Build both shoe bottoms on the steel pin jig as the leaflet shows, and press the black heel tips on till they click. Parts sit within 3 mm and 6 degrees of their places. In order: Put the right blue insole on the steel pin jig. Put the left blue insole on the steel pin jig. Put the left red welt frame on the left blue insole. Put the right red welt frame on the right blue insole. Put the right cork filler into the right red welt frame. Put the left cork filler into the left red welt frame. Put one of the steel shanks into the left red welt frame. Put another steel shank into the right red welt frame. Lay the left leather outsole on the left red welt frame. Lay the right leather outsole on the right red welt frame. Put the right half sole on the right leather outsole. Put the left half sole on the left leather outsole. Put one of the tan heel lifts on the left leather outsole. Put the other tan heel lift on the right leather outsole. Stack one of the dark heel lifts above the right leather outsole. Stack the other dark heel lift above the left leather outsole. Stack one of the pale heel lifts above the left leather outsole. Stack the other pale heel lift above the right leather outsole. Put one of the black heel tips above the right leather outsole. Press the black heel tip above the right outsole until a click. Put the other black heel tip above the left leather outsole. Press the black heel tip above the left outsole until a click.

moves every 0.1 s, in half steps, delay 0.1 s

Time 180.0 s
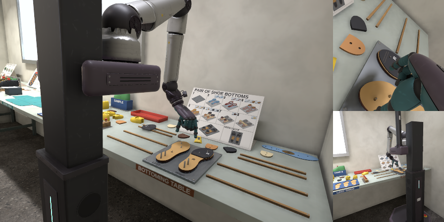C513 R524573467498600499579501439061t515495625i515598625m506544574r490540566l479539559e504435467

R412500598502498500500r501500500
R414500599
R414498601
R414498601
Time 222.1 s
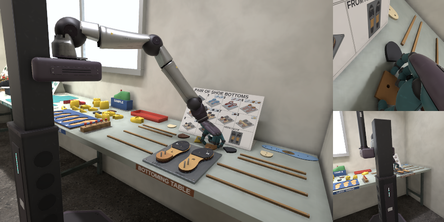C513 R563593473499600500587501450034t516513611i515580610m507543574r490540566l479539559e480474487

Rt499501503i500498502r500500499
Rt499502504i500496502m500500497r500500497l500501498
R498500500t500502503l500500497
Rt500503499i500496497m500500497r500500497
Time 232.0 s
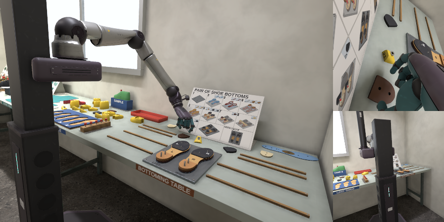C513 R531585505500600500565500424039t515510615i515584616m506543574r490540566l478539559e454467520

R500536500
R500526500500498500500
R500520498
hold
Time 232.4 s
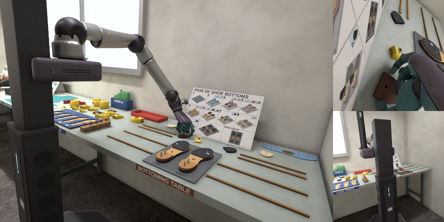C513 R531592505499600501567501426039t515510615i515584616m506543574r490540566l478539559e455471519

hold
hold
Rt501503496i501495493
Rt501505493
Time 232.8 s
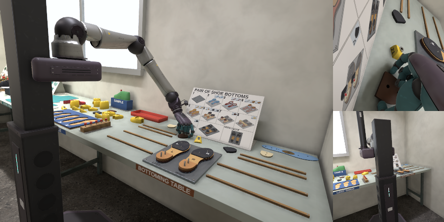C513 R531592505499600501567501426038t515510614i515582614m506543574r490540566l478539559e455472519

R498502498t501505493i500496493
Rt500502498i500496498
Rt499498503i500495499
Rt500502499i500499500
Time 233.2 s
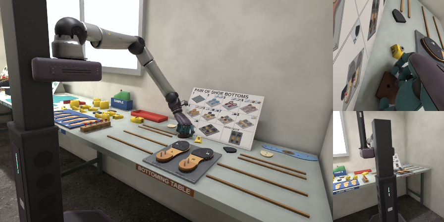C513 R531593505500600501567501426032t515514609i516578608m506543574r490540566l478539559e455472519

Rt500506498i500497499m500500498r500500499l501500499
Rt501508497m500500497r500500497l501500498
Ri501496499m500500497l501500497
Ri501494499m500500497r500500497
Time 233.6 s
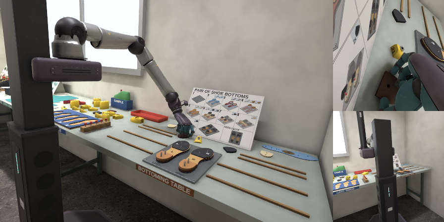C513 R531593505499600501567501426031t516515608i516579608m506543572r490540564l479539557e455472519

Rm500500497r500500497l500500498
Rt500507498i501493498m500500497r500500497l500500498
hold
Rm500500497r500500497l501501498
hold
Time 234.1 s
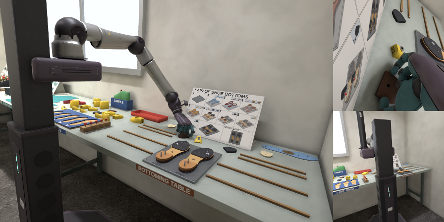C513 R531593505500600501567501426031t516515608i516579608m507543568r490540560l479540555e455472519

Ri501492498m500500497r500501497l500501498
hold
Rm500501498l500501498
hold
Rm500501498r499501499l500501499
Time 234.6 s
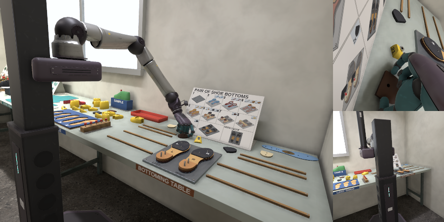C513 R531593505500600501567501426032t516515608i516579608m507545563r490541557l478542551e455472519

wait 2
R498482498i501493498r500502499
R498464498t500506499
R500432498
R500412492t499505499
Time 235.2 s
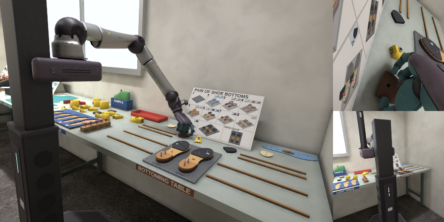C513 R531589505500600501567501426032t516515608i516579608m507545563r490543556l478542551e454467520

R499406467500498500500i500494499
R495420434500496500500
R492450400502492500500
R490476380502490498500i501494498
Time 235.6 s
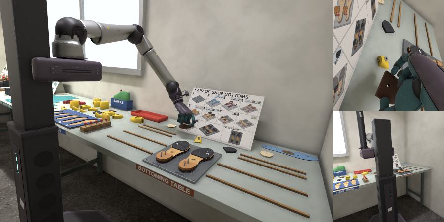C513 R531575498500600501568501427032t516515608i516579608m507545563r490543556l478542551e454453518

R490492371502490498500t500505499
R491496367502492498500
R490498369502492498500
R491500367502492498500
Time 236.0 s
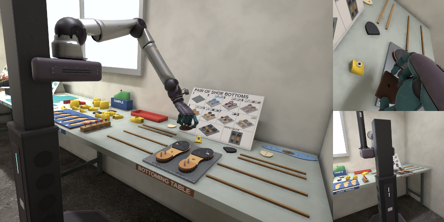C513 R530573476500600502572501431032t515515608i516579608m507545563r490543556l478542551e459450512

R490500369503490496500
R490498369501490496500
R490498369501490496500e548512445
R490498369502492498500e550512439
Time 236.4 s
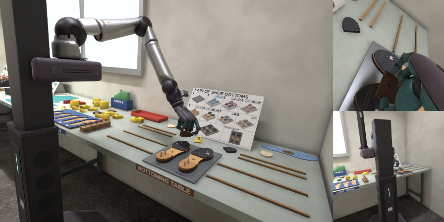C513 R528573454502600504576501435032t515515608i516579608m507545563r490543556l478542551e468451503

R490500369502492498500e554518427
R489500369502492498500e550516425
R490498369503490496500e551516415
R490502373503490496500e547518414
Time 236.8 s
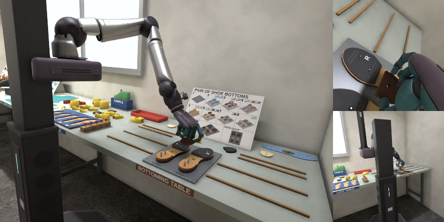C513 R527573431502600505580501439032t515515608i516579608m507545563r490543556l478542551e477454490

R491520396e540536425
R493538427500496498500e529548449
R496536460e518546471
R497520483500498500500e509530488
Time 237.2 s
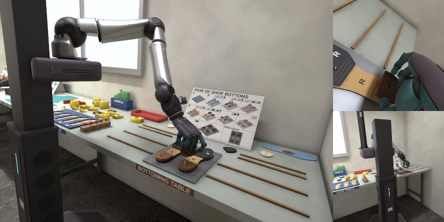C513 R526577414503600506582501443032t515515608i516579608m507545563r490543556l478542551e483460479

R497506493e503512496
hold
hold
hold
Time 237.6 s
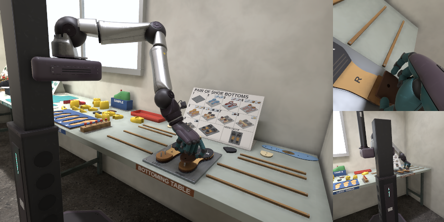C513 R526579413503600506582501443032t515515608i516579608m507545563r490543556l478542551e483462478

hold
hold
hold
R496498501
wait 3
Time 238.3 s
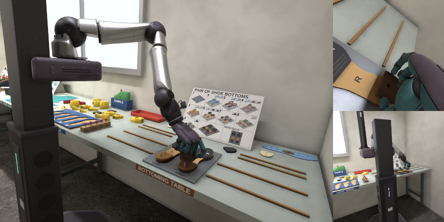C513 R526579413503600506582501443032t515515608i516579608m507545563r490543556l478542551e483462479

R498502502493500503500
R500506502489500506500
R499508504489498506500
R500508502
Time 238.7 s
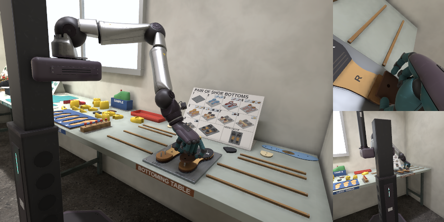C513 R526580414500600501583500444032t515515608i516579608m507545563r490543556l478542551e482463481

R496510499
R496510499
R498508500
hold
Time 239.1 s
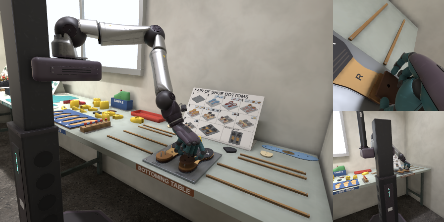C513 R526582413500600500583500444032t515515608i516579608m507545563r490543556l478542551e482465482

hold
hold
R498506500
R498512500
R496516499498500500500
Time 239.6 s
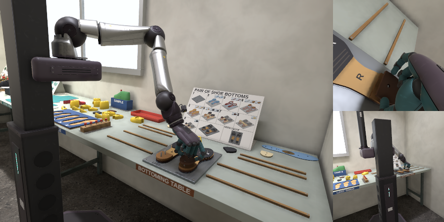C513 R526583413500600500583500444032t515515608i516579608m507545563r490543556l478542551e482466482

R498516500
R496512499
hold
R498500500
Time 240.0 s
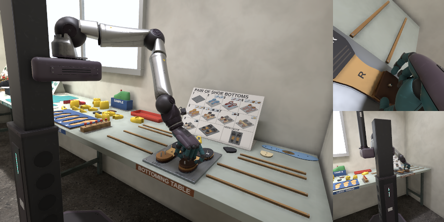C513 R526585413500600500583500444032t515515608i516579608m507545563r490543556l478542551e482469483

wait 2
R498496500t500503499i500497499
R498494500t499500500i500499500
R498492500t499498502i499502503
R498490500t500495507i500503506
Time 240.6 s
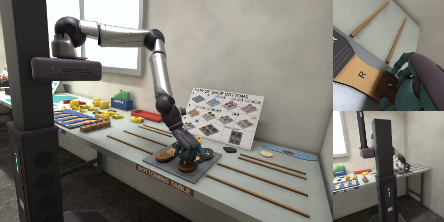C513 R526585413500600499583500444032t515515608i516579608m507545563r490543556l478542551e482469483

R498490500i499505507m500499503r500498502l500499502
R498484500t500497504m500499506r500499504l501498503
R496456501r500498507l501498506
R492426507m500500506l500500504e492428500
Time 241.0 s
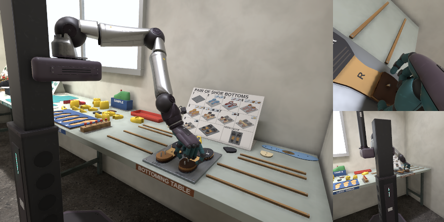C513 R526583413500600499583500444039t515510615i515584615m507544567r490542559l479540553e482465483

R477418532500494500500m500500506r500500504l500500503e475418532
R456430562500488502500t500500499i500499499r500500502l500500502e461436561
R438458593500482502500r500500502e446468591
R429478606500478500500m500500501e440490602
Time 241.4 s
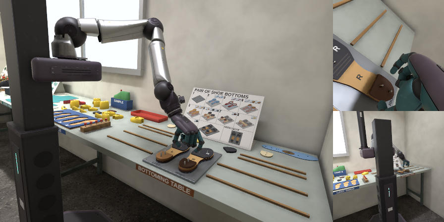C513 R521570420500600499585500447039t515510614i515583615m507544573r490541564l478540558e476454491

R425494613502476500500r500500502l500500501e433506605
R423500613502476500500r500499501e425510603
R423500613500476500500
R423500613500476500500l501499501
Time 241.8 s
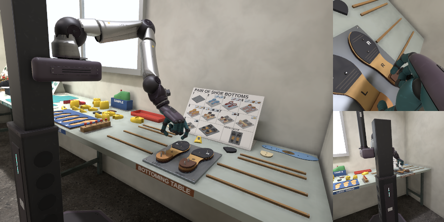C513 R509569440500600499592500460038t515510614i515583615m507543574r490540566l478540559e463456510

R423500613500476500500
R423500613502476500500e398496579
R425500613502476500500e388496575
R425500613502476502500e379492569
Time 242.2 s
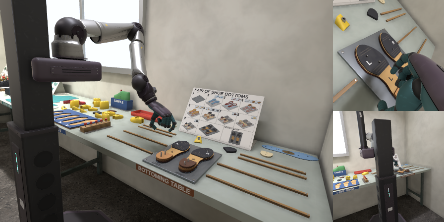C513 R496569460500600499596500473038t515510614i515583615m507543574r490540566l479539560e445455524

R425500613500478502500e374488557
R425500613500478500500
R425500613500476500500
R423500613502476500500
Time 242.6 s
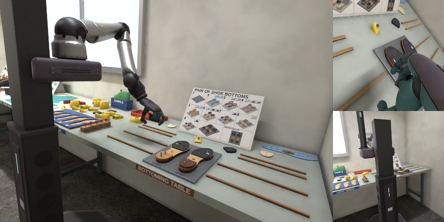C513 R483569480500600499599500487038t515510614i515583615m507543574r490540566l479539560e423453533

R425500613502476502500e368478517
R425500613502476502500e367476509
R425500613500476500500e369480499
R426500611500476500500e377480491
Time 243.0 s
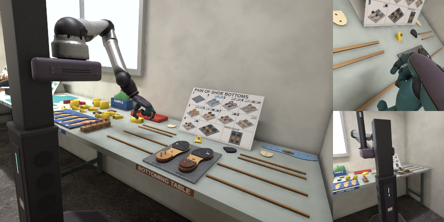C513 R470569500499600499600501501038t515510614i515583615m507543574r490540566l479539560e400450535

R426500611500476500500
R426500611502476500500
R425498613502476500500
R425498613502476500500
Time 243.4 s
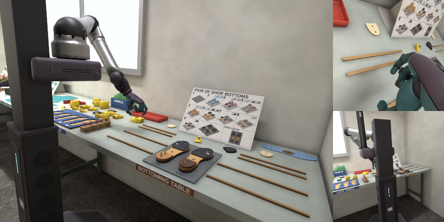C513 R457569520500600499599500516038t515510614i515583615m507543574r490540566l479539560e380447532

R427498614500478500500
R428500612500478500500
R427498614500476500500
R425498613500476502500
